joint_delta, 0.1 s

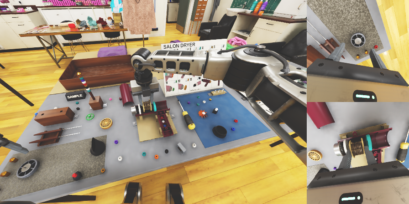R joints 89 3 -96 74 -90 85 56, 459 44 92, 0 -2 -100, 26 -97 2, 39. L joints 51 124 -78 129 -86 61 -114, 189 472 86, 0 0 -100, -86 50 0, 75. Torso joints 385. Base. Head 1 47. Camera 120 2 456, 68 2 -73, 2 -100 0

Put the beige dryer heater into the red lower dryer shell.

R487498491496490486499492 L498500501503493500507500 B500500500
